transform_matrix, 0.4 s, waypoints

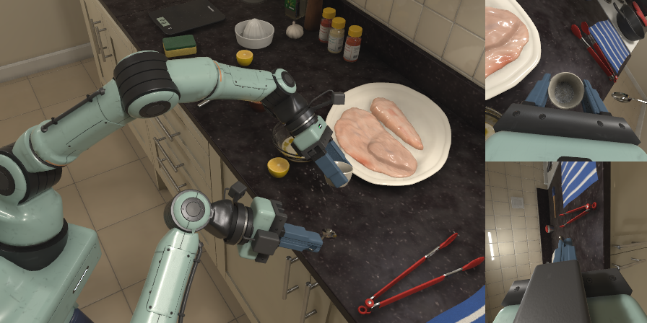R 537 166 1041, 88 27 -38, -25 -42 -87, 1. L 566 390 992, 72 -29 -63, -8 -94 35, 59. Camera 551 -339 1722, -19 68 -70, 96 26 0
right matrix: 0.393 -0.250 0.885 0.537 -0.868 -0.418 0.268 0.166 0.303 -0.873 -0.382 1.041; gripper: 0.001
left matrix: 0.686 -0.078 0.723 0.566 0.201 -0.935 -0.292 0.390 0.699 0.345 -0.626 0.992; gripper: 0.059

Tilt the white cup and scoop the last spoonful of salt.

right gripper: 0.000
left matrix: 0.671 -0.094 0.736 0.566 0.436 -0.752 -0.494 0.393 0.600 0.652 -0.463 1.004; gripper: 0.048
